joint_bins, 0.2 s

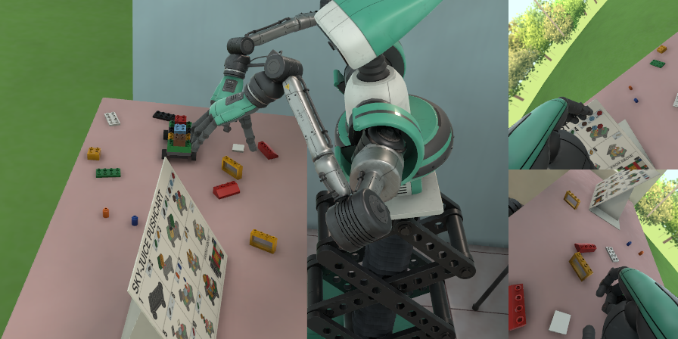R joints 106 81 -98 124 112 -56 -42, 422 -200 74, -4 1 -100, 24 97 0, 27, tips 16 18 107, 16 76 107, 6 43 74, -10 40 66, -22 39 60. L joints 119 82 -59 130 92 -98 48, 416 269 322, 0 0 -100, -100 0 0, 96, tips 15 12 123, 21 -106 124, 4 -106 125, -12 -107 122, -28 -104 102. Torso joints 141. Base. Camera 349 1708 1251, 0 -82 -57, -100 -6 8

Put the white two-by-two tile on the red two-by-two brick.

119 129 125 129 131 128 98 72 128 128 128 128 128 128 128 128 128 128 128 128 128 128 128 128 128 128 128 128 128 128 255 128 128 128 128 128 128 128 128 128 128 128 128 128 128 128 128 128 128 128
